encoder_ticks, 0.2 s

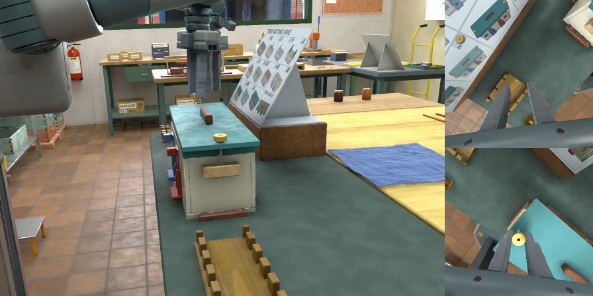R joints 103 13 -96 112 -75 84 76, 458 24 205, -9 -3 -100, 36 -93 0, 24. L joints 108 42 -109 110 -80 79 11, 575 217 187, 0 0 -100, -81 -59 0, 33. Torso joints 756. Base. Camera 131 -1086 393, 32 90 -29, 94 -35 -3
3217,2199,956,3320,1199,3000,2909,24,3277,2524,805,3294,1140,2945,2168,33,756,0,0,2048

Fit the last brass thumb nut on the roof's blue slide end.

3209,2195,950,3320,1184,2993,2912,0,3277,2524,805,3294,1140,2945,2168,33,756,0,0,2048
